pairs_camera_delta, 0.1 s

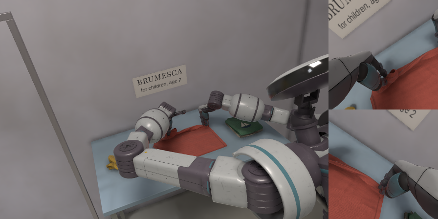R 263 85 1678, 14 84 53, -32 -47 82, 0, tips 21 51 154, 31 62 155, 6 63 154. L 20 137 1601, 13 84 52, 33 46 -82, 0, tips 22 -49 153, 33 -65 155, 6 -60 153. Base. Camera 1030, -13 -84 -53

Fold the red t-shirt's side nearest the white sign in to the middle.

R: position x=+2 y=+3 z=-4 rotation rx=+0.0 ry=+0.1 rz=+0.0 thumb thumb_x=+4 thumb_y=+34 thumb_z=-15 index index_x=-3 index_y=-24 index_z=-11 middle middle_x=+1 middle_y=-10 middle_z=-5 | L: position x=+7 y=+14 z=-12 rotation rx=-0.2 ry=+0.1 rz=-0.1 thumb thumb_x=+4 thumb_y=-31 thumb_z=-14 index index_x=-5 index_y=+23 index_z=-11 middle middle_x=+1 middle_y=+7 middle_z=-4
